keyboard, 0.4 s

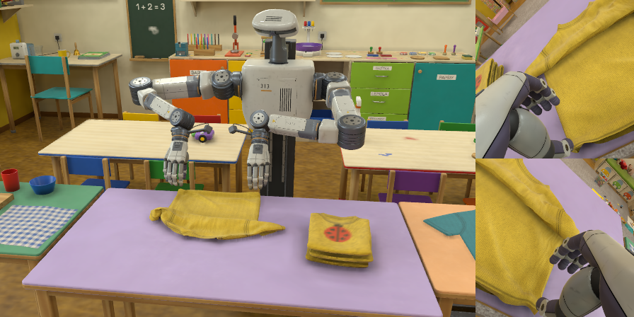R -209 680 1527, 0 100 -4, -13 -4 -99, 50, tips 15 14 124, 21 79 126, 4 79 125, -13 80 121, -28 82 109. L 50 679 1493, -1 100 -4, 13 4 99, 50, tips 15 -15 125, 21 -80 125, 4 -80 125, -13 -80 121, -28 -82 109. Camera 752, 0 37 93, 100 1 0

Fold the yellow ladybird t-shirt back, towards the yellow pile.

R> a6 r35 s45 k2 l2 L> a6 r35 s52 k1 j2
